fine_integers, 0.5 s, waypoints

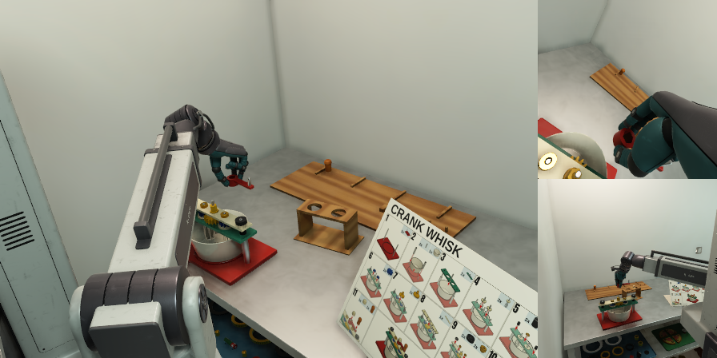R 439 483 1072, 2 0 -100, 98 22 2, 20, tips 15 31 122, 24 65 123, 6 67 123, -8 29 65, -17 31 57. Base. Camera -60 -632 1701, 42 78 -47, 84 -53 -11
43863,48290,107158,19596,24432,213,2007,1527,3096,12182,2419,6524,12312,580,6681,12261,-820,2872,6454,-1709,3117,5669,0,0,0

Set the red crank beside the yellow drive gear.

38878,49255,105606,19510,24558,104,578,1627,4346,11832,2219,5724,12112,580,6081,12061,-863,2904,6326,-1633,3074,5789,4,-22,0
